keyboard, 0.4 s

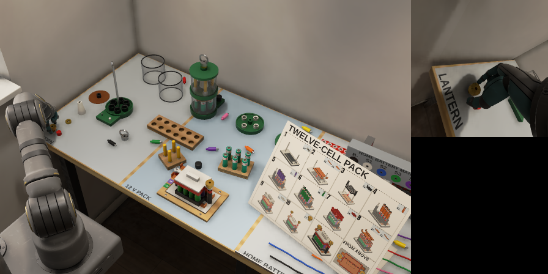R -556 1187 1289, 0 100 0, 8 0 100, 24, tips 13 14 104, 13 65 105, 5 37 63. Base. Camera 2029, 0 69 72, 100 0 0

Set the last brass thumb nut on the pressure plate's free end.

> x7 thumb 0 4 0 index 0 -5 0
